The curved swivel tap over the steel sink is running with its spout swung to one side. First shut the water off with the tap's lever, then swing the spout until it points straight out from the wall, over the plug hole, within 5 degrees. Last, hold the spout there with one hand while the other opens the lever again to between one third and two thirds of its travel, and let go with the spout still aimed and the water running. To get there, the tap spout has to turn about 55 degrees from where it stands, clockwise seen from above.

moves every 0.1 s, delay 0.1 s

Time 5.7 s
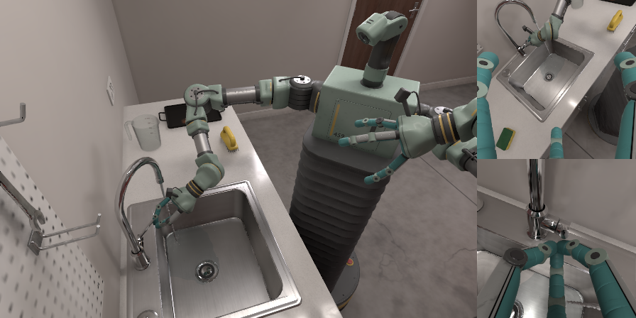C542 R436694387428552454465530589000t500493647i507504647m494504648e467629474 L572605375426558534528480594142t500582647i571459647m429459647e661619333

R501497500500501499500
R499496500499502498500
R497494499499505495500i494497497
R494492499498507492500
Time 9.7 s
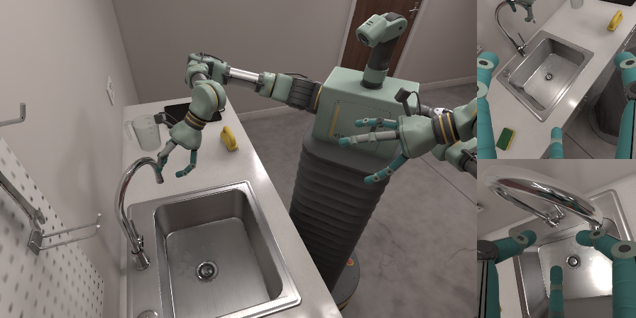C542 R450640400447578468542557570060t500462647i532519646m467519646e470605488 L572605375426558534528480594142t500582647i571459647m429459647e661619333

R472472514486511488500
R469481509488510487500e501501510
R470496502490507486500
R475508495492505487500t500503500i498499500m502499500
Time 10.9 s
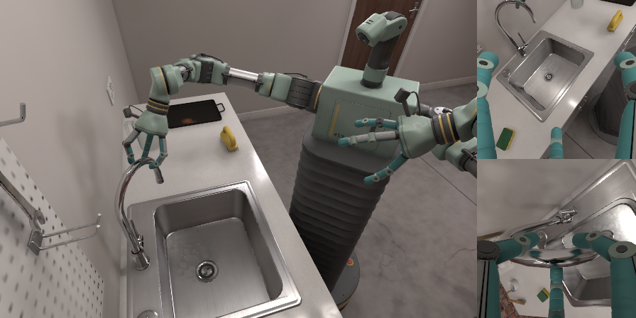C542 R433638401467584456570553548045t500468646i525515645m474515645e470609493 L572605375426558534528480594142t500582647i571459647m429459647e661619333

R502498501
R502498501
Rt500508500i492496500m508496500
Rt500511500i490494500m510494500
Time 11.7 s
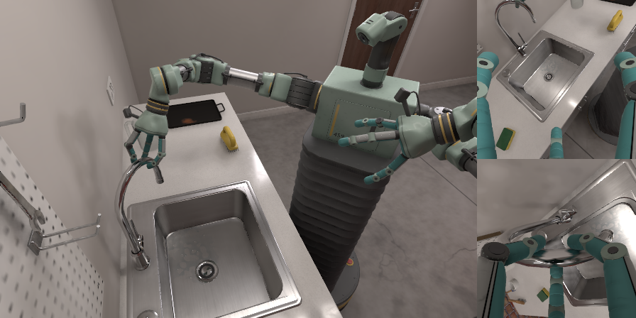C542 R433638401468584456570552548032t500476646i521512646m480512646e470609493 L572605375426558534528480594142t500582647i571459647m429459647e661619333

Rt500527485i467481477m533481476
Rt500525485i469485477m534480474
R505496501t500520488i475491483m535480474
R508493502499502500500t500514493i484496492m531483478
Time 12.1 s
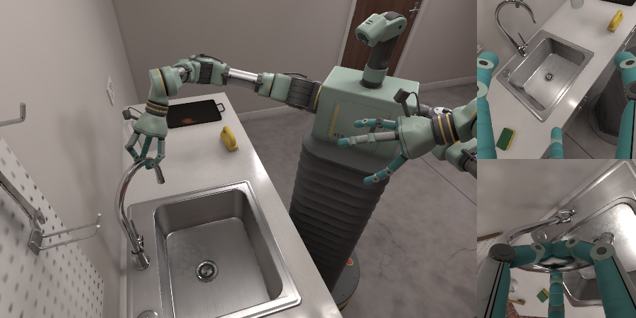C542 R432639401468584457571552548008t500490640i506498637m483509645e470609493 L572605375426558534528480594142t500582647i571459647m429459647e661619333

R514491501499504498500t500510495i485496493m526486482
R520491498499508496500t500508496i488498494m523487485
R526492494499512493500t500505497i491500496m519490488
R530492490498515492500t500502499i496503499m515493491
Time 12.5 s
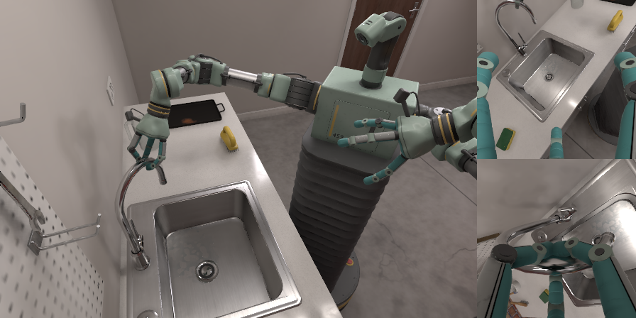C542 R434640400468585458574550545007t500490642i506498639m485508645e470608492 L572605375426558534528480594142t500582647i571459647m429459647e661619333

R532493487497516491500t500499501i499505502m512495494
R532493485496517490500t500497501i502506502m509496495
R532493482495518490500t500496502i503507503m507497497e502483478
R531493480494518490500t500496502i504507503m505499497
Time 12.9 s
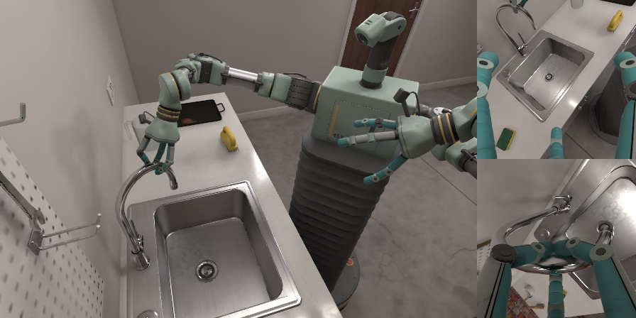C542 R443640395469587462585543529010t500488643i508500641m484508646e470605487 L572605375426558535528480594142t500582647i571459647m429459647e661619333

R529493477494518491500t500496502i503506503m504499498
R526494476493518492500m504499498
R524495474493518493500
R521496474493517495500
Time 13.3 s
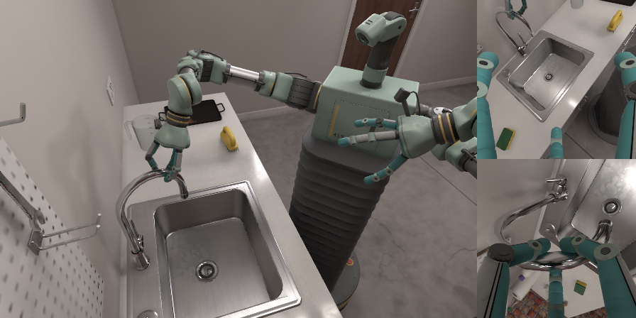C542 R451639388470588463593535507019t500483645i514505645m482509647e470600480 L572605375426558534528480594142t500582647i571459647m429459647e661619333

R517496476494516496500m506498497
R514496479495513497500t500501499i498502499
R511496484495510498500i497501499m507497496
R509496489496507499500t500502499m508497496
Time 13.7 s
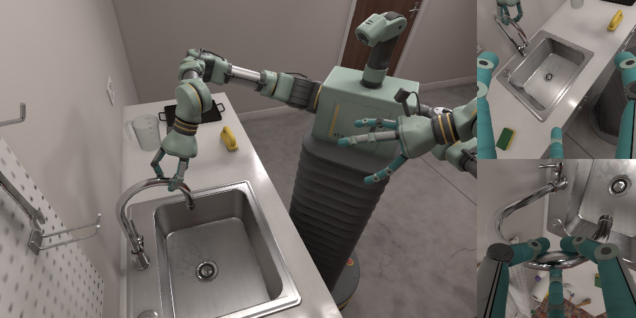C542 R456639380467587463594530487020t500482645i515505645m482509647e472596472 L572605375426558534528480594142t500582647i571459647m429459647e661619333

R507495493t500504498i494499497m511495494
Rt500506498i491498496m513494493
Ri491498496m514493493
Rt500506497i491498495m515493492
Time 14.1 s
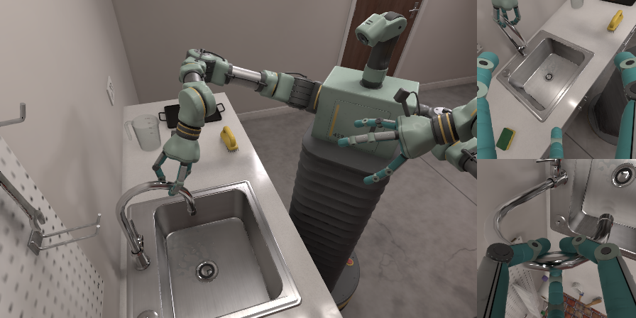C542 R457639377466586463594529480017t500484644i513504644m482509647e472595469 L572605375426558534528480594142t500582647i571459647m429459647e661619333

Rt500505498i492498497m514493493
Rt500504498i494500497m512494493
Rt500503499i495500498m511495494 L502499501t500496500i496502500m504502500
R504495501499500500500t500499500i499503500m507497496 L498500501t500495502i494504503m506503503
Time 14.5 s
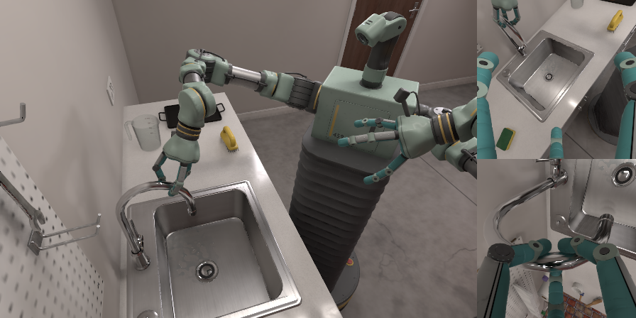C542 R457640377466586463594529480016t500484644i512504643m483509647e472595469 L572605375426558534528480594142t500582647i571459647m429459647e661619333

Rt500495501i504506502m501500498 L492503501499499499500t500486504i482510505m518510505
Rt500484502i515512503m490507500 L481508501498498498500t500496499i497502499m503502499
Rt500492502i508509503m496504500 L469512502496497497500t500496498i498501497m502502497
Rt500486501i514512501m490507500 L456518502495495496500t500499499i504498499m496498499
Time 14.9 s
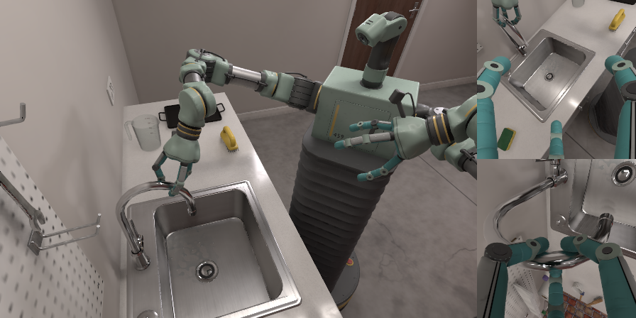C542 R457639376466586462594528480033t500474646i521510646m478512646e472595469 L568607375427560533527481594124t500572648i560466649m440465649e656618333

R501498501t500486500i518513500m487508500 L447522502495494495500t500490502i487508502m513508502
R501496501499499499500i518512499 L441525502495494495500t500497499i498501499m502501499
R503492503498499499500i508504500m493504500 L438525502495494496500t500494499i495503498m505503498
R506485508495498499500t500498500i500499500 L439526503495494497500t500493498i497502497m503502497
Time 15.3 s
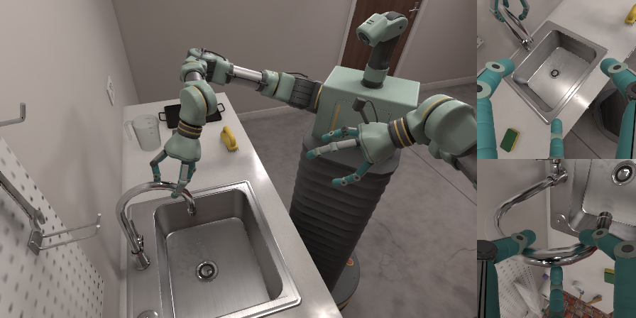C542 R458638377466586462594528480064t500461646i536522646m467519647e472595469 L552613375428565526521485597111t500566648i555469649m445469649e645616334

R509479514492497500500i496497500 L440525504495494498500t500496500i494503500m506503500
R506477524488497500500i497498500 L440526504495494499500t500484500i479512500m521512500e448506513
R498479531485498500500t500504500i497498500m504498500 L440526503495494499500t500499500i496502500m504502500
R483492534485501500500i496498500 L439527503496494500500t500493499i498501499m502501499
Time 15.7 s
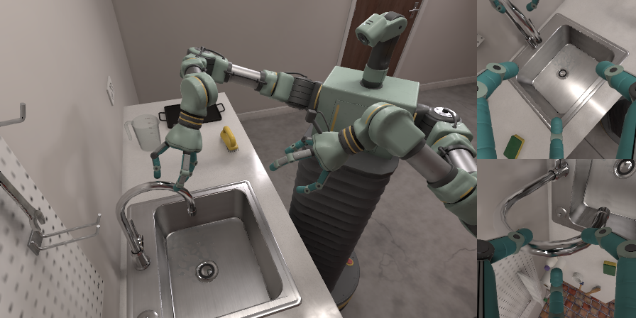C542 R459633380468583454595526481067t500459646i536521646m465520647e471596477 L531623376429569518514489598097t500559647i548472647m452472647e628615337

R470508532488504501500t500505500i493496500m504498500 L439527502496494501500t500496499i498501499m502501499
R461522524491506502500t500504500i496498500m504497500 L439528502497494503500t500492500i496502500m504502500
R458531515494507503500t500508500i494496500m504497500 L440528501497494504500t500492500i493504500m507504500
R457534506496508505500t500504500m504497500 L441528500498495505500t500495500
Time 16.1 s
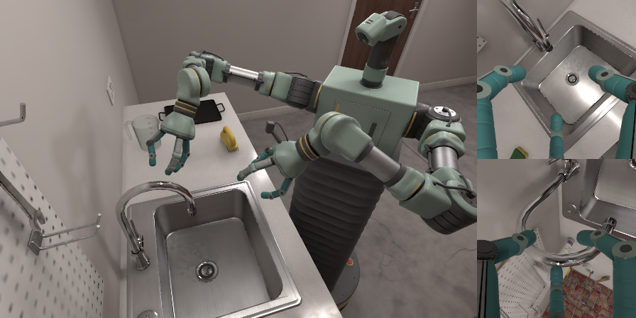C542 R451634390466575443594523474056t500464646i531518646m469518647e470606492 L510632377428569510508494600083t500550647i542475647m458476647e611618343

R458536499497509506500t500507500i493496500m507496500e498512500 L442528500498495506500t500495500i496503500m504503500e457526528
R459537494498509507500t500502500i498499500m502499500 L443529501498495507500t500495500i496502500m504502500
R460537490499508507500t500508498i492495497m509495497 L445530502498495508500t500492499i490505498m510505498
R461538487500507507500t500502500i498499500m503499500 L450530503499495509500t500498500i498501500m502501500
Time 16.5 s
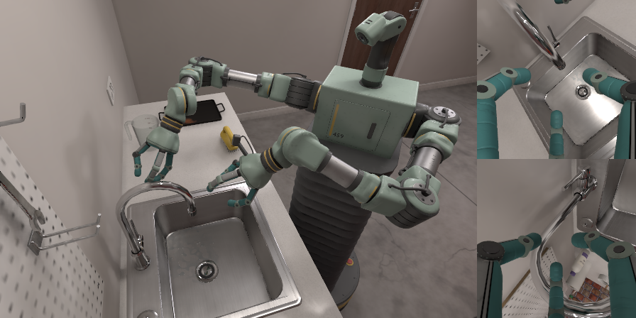C542 R433648390455569444589528463042t500471646i525515646m475514647e469612493 L487643376424565503502497600068t500542647i537479647m463479647e594627355

R461539485500506508500t500510501i491495501m509495501 L457528502499496509500t500493499i492505498m508505498
R463539483501505509500t500509501m508496501 L466524501499497508500t500499501i501500501m499500501
R466540482501504509500t500504500i497498500m504498500 L474519500499497507500t500494499i493504499m507504499e484514519
R471541483502503508500t500505500i495497500m505497500 L483513500500498506500t500498501i500500501m500500501e489509513
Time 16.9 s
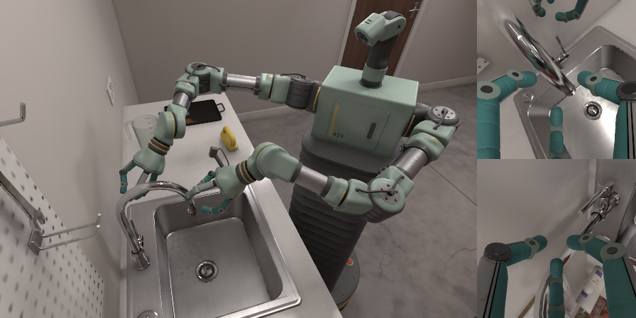C542 R421659386446566448584535458026t500480647i519511647m482510647e468615486 L473652377419558500498498600055t500537646i531482646m469482646e588634361

R477542485503502507500t500505500i495497500m504497500 L489507500t500493498i492505498m508505498
R486540490504500506500t500505500i496498500 L495503501500499503500t500498501i499501501m501501501
R493537494504499505500t500505500i495497500m505497500 L499500501t500492501i494504501m506504501
R500530499504498503500t500505500i495497500m505498500 Lt500495501i498501501m502501501
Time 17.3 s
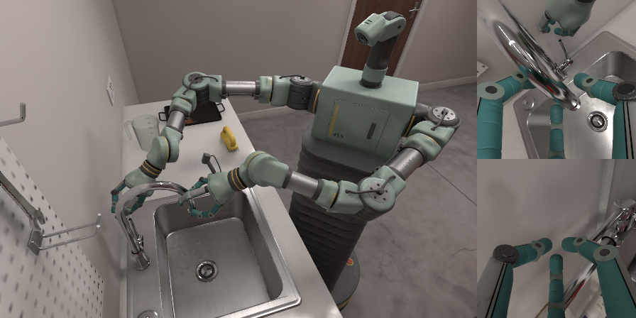C542 R411674381440563451580543457014t500486647i514508647m487507647e467620476 L467656377416554498496498600045t500532646i526485645m474485645e585636364

R504524501t500505500i495497500m505498500 Lt500493500i493503500m507503500
R506516502502499501500t500505500i495497500m505497500 Lt500494500
R506511501502499500500t500505500i495497500m505497500 Lt500494500i496502500m502501500
Rt500503499i496498498m504498498 Lt500495500i496503500m499500500
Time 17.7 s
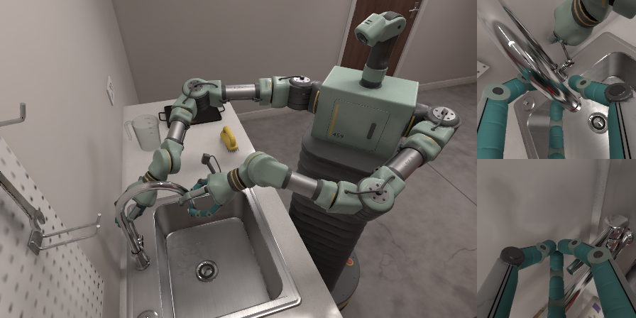C542 R411684380439563453579547460002t500492647i508505647m493504647e467624473 L467656377415553497496498600032t500523647i521488647m479487647e585637365

Rt500505497i493496496m507496496 Lt500495498i495504498m506505498
R502499501t500505497 Lt500485493i482511490m520513490
Rt500505498 Lt500479488i475514483m528517482
Rm506496497 Li481511487m523516485
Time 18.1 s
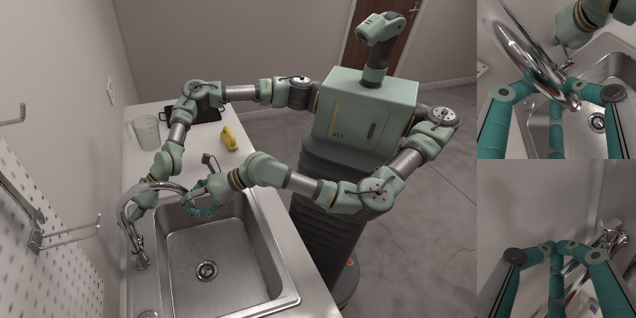C542 R412685380439564453579547461000t500493647i507504647m494504647e467624473 L467656377415553497496498600018t500520646i512493643m486488645e585637365

Lt500478489i484511489m512515491
Lt500483492i490510493m502513497
Lt500484493i492510495m499513499
R505495501 Lt500486493i494509495m498513499
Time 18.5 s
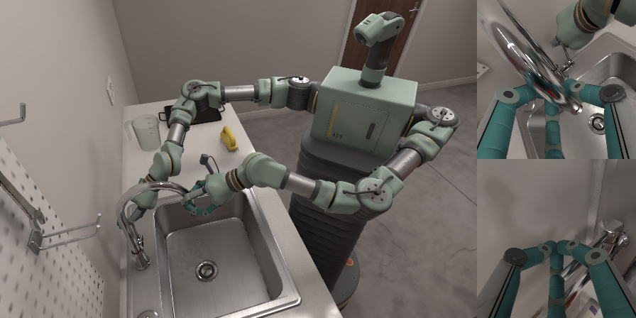C542 R411686380439564453580547461000t500493647i507504647m494504647e467624473 L466656377415553497496498600009t500517645i508493642m495490641e585637365

R505495501 Lt500487494i497508496m495511500
Lt500490495i501506498m491509501
R504496501 Lt500492496i504504500m490506502
Lt500494497i506503501m489504503
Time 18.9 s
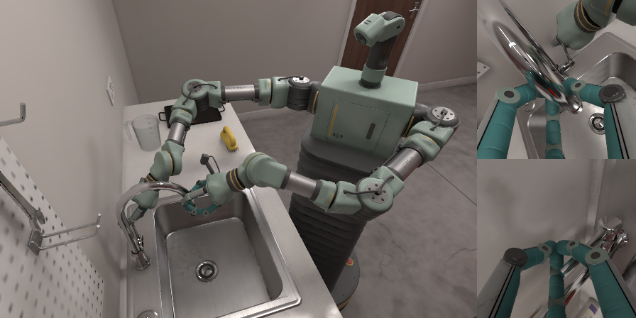C542 R412685380439564453580547461000t500493647i507504647m494504647e467624473 L466656376415553497496498600011t500519646i509494643m494490642e585637365

Lt500495498i505502501
Rt500504498m506497497 Lt501493497i501502500m494506501
Lt501489495i496503498m498509499
R503498501500499501500 Lt501489495m499510498
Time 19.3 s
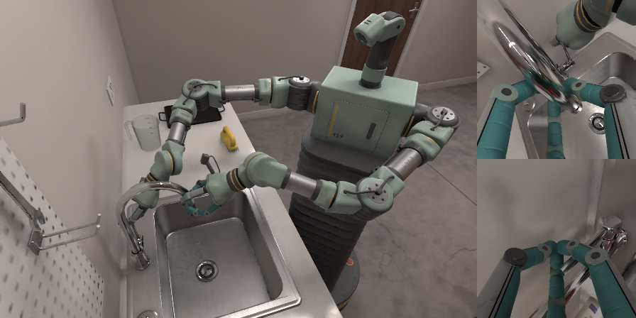C542 R412685380439564453579547461000t500493647i507504647m494504647e467624473 L466656377415553497496498600018t500519646i514495644m487489645e585637365

R505498501501498502500 Lt501491496i496502498
R507497502503495503500 Lt501492497m498509499
R511496503506492505500 Lt501493497i498501499m498508499
R514495504507490507500i494497497e500496502 Lt501493497
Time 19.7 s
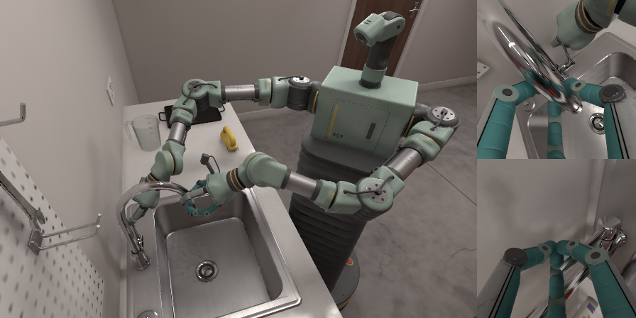C542 R413685380439564452580549464000t500493647i507504647m494504647e467624474 L466656377415553497496498600017t500519646i513495644m487489645e585637365

R518495505508489510500e500497504 Lt501493497i499501499m497507499
R520496505506489511500m505497497e500499507 Lt501494497
R523497505505489511500 Li500501500m497506500
R523498506503490509500 Lt501493497m497507500
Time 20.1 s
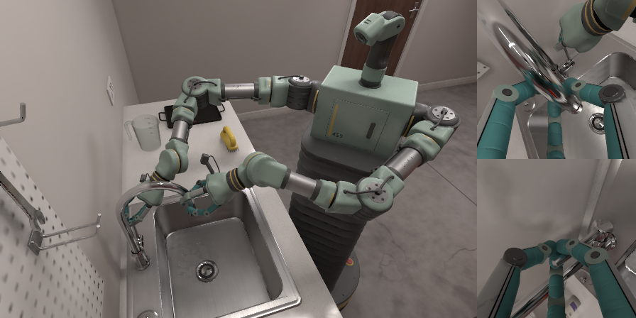C542 R417684382439561450577560479000t500492647i508503647m493503648e467623478 L466656377415553497496498600017t500519646i513494644m487489645e585637364

R520498505503491507500 Lt501490496i497502499m498509499
R517499504502493504500 Lt501490496i496503498m499509499
R513499503501495503500 Lt501492497i497502498
R510498503 Lt501494497i498501499m498508499
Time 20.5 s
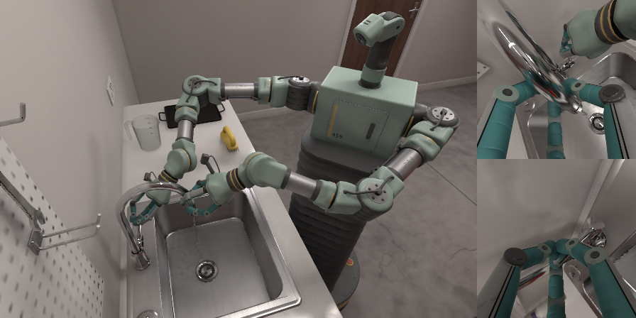C542 R422684383439558446573567488000t500492647i508502647m493503648e467623481 L466656377415553497496498600017t500518646i513495644m487489645e585637364

R508498502 Lt501495497i500501499m497507499
Lt501495498i501500500m497505500
Rt500504498 Lt500495498
Lt501492496i498501499m498508499
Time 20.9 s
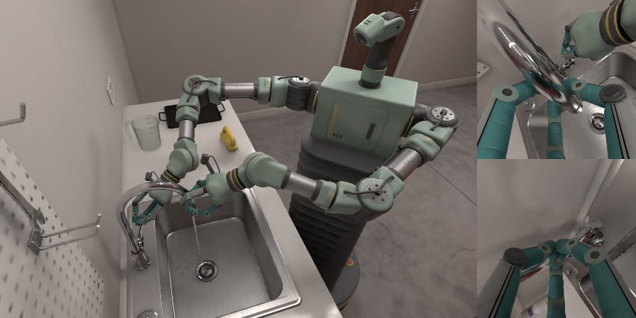C542 R423685383439557445573568489000t500492647i508502647m493504648e467624481 L466656377415553497496498600018t500519646i513494644m487489645e585637364

Ri493499497 Lt501491496i497502499
Lt501492496
Lt501493497
Lt501493497i498501499
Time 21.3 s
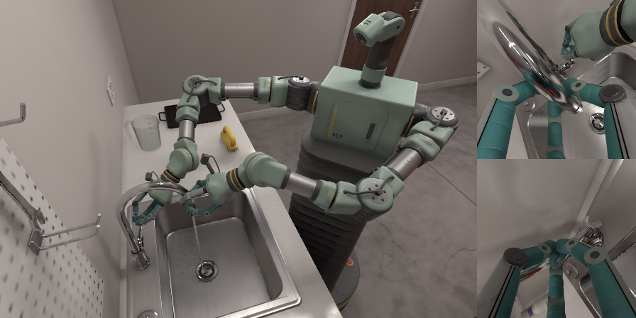C542 R423685383439557445573568489000t500492647i508502647m493503648e467624481 L466656377415553497496498600017t500519646i513495644m487489645e585637364

R505497501 Lt500496498i499501499m500504499
R505495501 Lt500499500i500500499m500501500
R504492500500500500500 Lt500501500i501499500m499499500
R503487500m507497497 Lt500502500i502499500m497499500
